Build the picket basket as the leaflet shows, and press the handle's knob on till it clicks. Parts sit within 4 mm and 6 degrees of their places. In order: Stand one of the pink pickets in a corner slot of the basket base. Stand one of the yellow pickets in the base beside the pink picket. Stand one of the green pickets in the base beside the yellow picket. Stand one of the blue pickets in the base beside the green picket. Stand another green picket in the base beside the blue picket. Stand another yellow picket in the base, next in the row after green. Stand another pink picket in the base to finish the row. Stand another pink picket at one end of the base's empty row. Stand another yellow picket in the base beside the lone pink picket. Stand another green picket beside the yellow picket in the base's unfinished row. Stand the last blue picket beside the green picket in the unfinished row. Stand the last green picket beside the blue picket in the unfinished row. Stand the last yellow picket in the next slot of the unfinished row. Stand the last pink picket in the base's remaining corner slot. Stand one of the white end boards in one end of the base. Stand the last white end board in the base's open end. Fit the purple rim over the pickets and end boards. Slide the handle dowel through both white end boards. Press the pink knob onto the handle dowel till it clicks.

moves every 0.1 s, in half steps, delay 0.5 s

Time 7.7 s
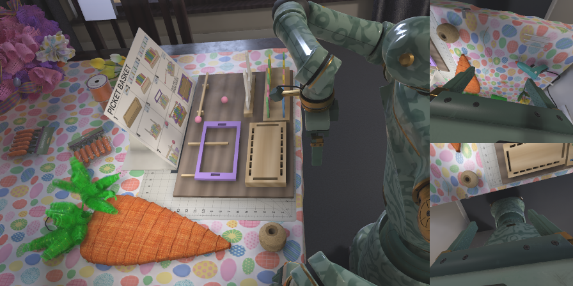C548 R527688405500600499511501599110e523645476 L491698316460590518477509403110e576645271

L447370556512528589500
L469392547497526585500
L484432535481520576500
L493454533478518571500
L501460540481520568500
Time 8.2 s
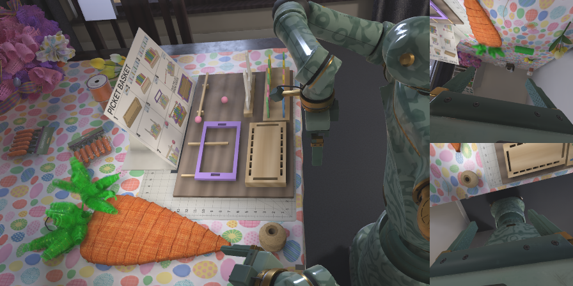C548 R527688405500600499511501599110e523645476 L465676327419542542454499411110e571661266

L514470551482524566500
L529482565479530563500
L540496575475534557500
L548512577474534552500e459514516
L556526578473536550500e464506513
